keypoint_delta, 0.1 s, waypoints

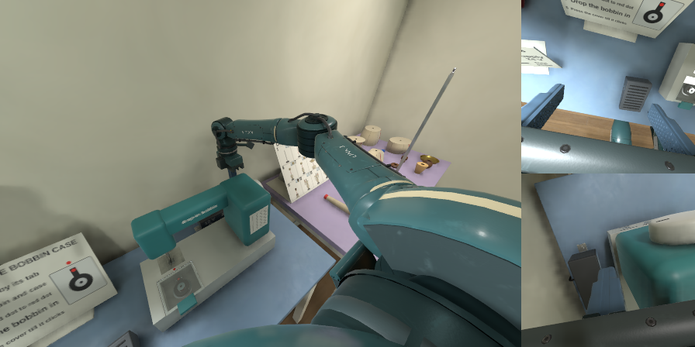R -102 419 523, 8 99 -8, 61 -12 -78, 0. L -484 304 47, 0 100 0, 79 0 62, 110. Base. Head -38 36. Camera 621, 0 59 81, 100 0 0

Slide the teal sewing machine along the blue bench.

R503510494495500503501500497 L500501500 B500500500 E501500
